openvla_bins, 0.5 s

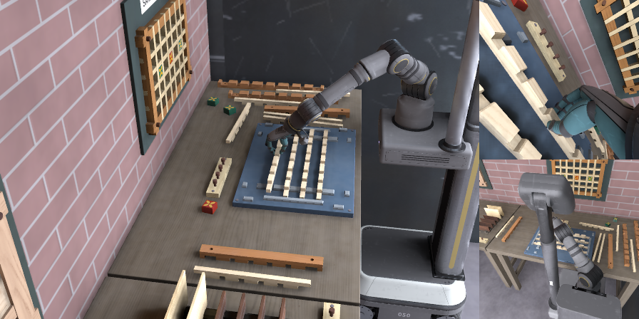R 129 -29 1956, 7 68 73, -98 -8 17, 12, tips 13 26 105, 18 50 106, 3 51 105. Base. Camera 1072, -2 -84 -54

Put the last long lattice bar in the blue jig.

128 132 131 130 128 128 0 128 128 128 128 128 128 128 128 128 128 128 128
